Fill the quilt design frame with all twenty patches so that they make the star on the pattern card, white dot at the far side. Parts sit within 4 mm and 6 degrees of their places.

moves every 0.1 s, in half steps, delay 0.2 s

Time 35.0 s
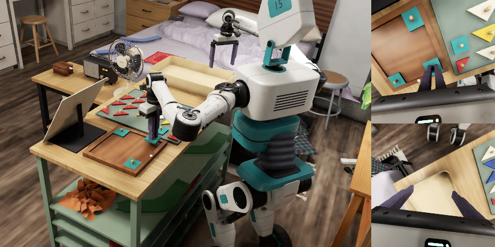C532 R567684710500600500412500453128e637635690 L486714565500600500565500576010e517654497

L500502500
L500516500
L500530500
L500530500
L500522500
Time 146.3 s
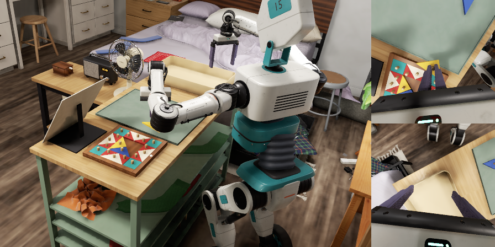C532 R567684710500600500412500453128e637636690 L484710584500600500598500520010e498656512

L465500442499414502500
L465500442499414502500
L467500443500416500500e534496474
L468506441500416500500e529504480
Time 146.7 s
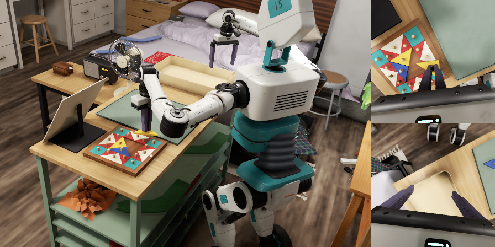C532 R567684710500600500412500453128e637635690 L476710570500600500566500575010e506656504

L468512441498414499500
L468514448499414502500
L473514456499420502500
L484510469500440500500e510502495
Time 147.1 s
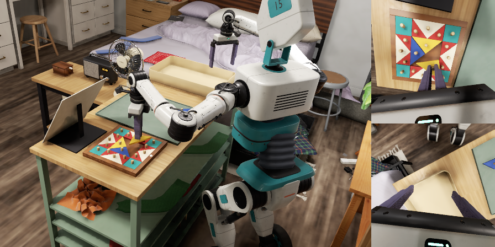C532 R567684710500600500412500453128e637635690 L469712558501600500506500600010e513655499

L491508480500462500500
L495504492499482502500
L498502499
hold
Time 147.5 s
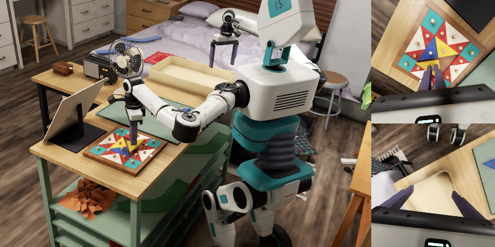C532 R567684710500600500412500453128e637635690 L466714552500600501467499594010e517655497

L500500500500500500500
hold
L500502500
L500516500
L502530501
L502530501
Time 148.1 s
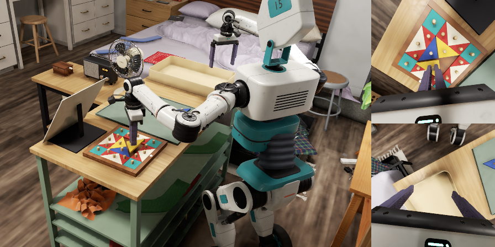C532 R567684710500600500412500453128e637635690 L466714552500600500466500594010e517655497

L500522500
L501512498
L504506498500500500517
hold
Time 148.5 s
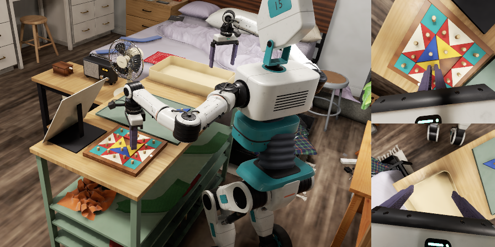C532 R567684710500600500412500453128e637635690 L466720552500600500466500594010e517655497

hold
hold
L501496498
L501484498
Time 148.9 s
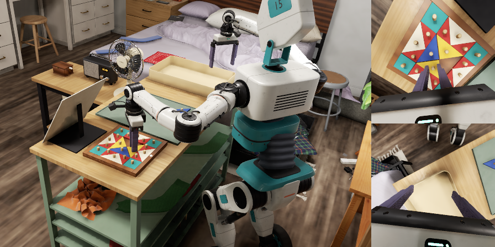C532 R567684710500600500412500453128e637635690 L466721552500600500466500594027e518655496

L501470503
L506464513
L516464528e485504510
L529474553498508499500e475504515
